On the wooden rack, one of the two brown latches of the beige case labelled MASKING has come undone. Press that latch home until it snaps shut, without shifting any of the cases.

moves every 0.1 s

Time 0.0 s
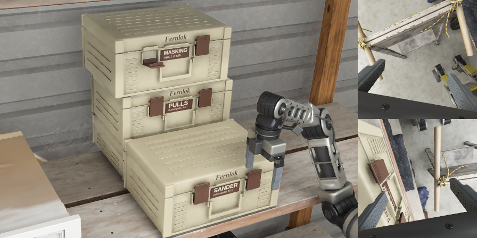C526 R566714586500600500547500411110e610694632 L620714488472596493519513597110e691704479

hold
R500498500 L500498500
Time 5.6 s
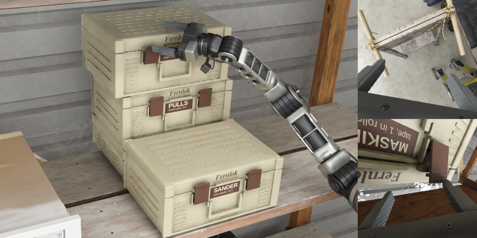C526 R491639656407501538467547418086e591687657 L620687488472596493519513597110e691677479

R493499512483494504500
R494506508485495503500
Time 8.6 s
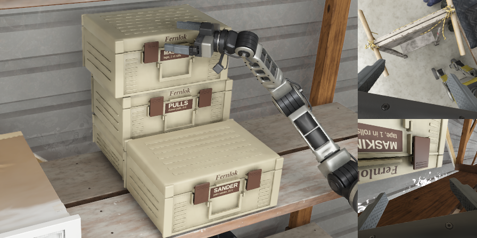C526 R503637650404503529472527408110e594689662 L619687488472596493519513597110e691677479

R543505477e508506515
R528504486e503505509
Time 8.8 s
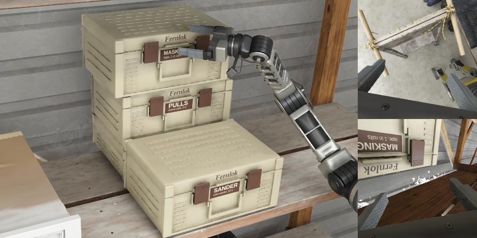C526 R510638646404502529472526408110e596690666 L620686488472596493519513597110e691677479

hold
R500501500
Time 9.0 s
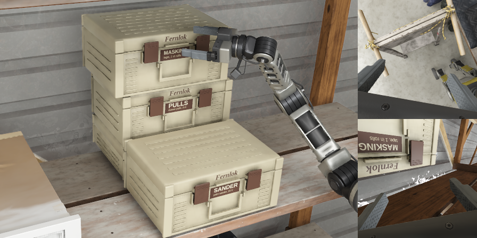C526 R513638645404503529472526408110e596690666 L620686488472596493519513597110e691677479

hold
hold
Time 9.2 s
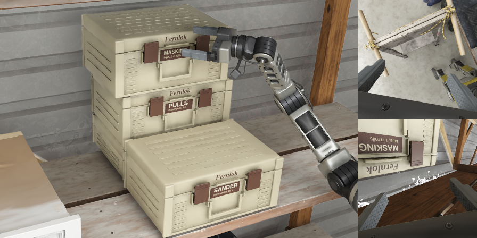C526 R513638645404503529472526408110e596690666 L620686488472596493519513597110e691677479

hold
hold
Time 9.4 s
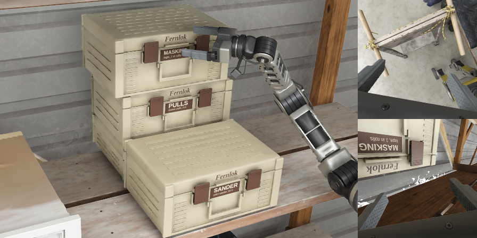C526 R513638645404503529472526408110e596690666 L620686488472596493519513597110e691677479

hold
hold
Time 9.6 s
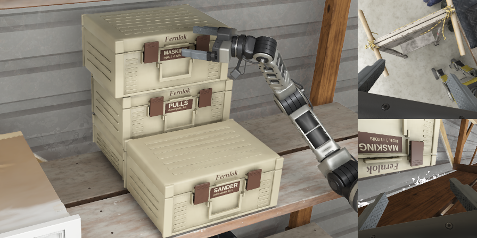C526 R513638645404503529472526408110e596690666 L620686488472596493519513597110e691677479

hold
hold
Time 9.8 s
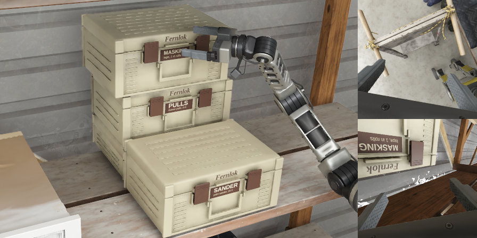C526 R513638645404503529472527408110e596690666 L620686488472596493519513597110e691677479

hold
hold
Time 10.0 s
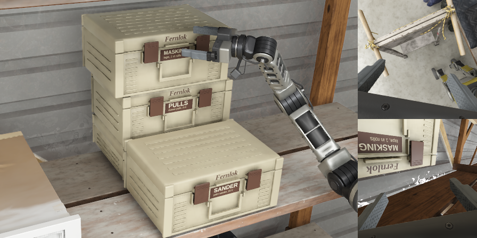C526 R513638645404503529472527408110e596690666 L620686488472596493519513597110e691677479

done
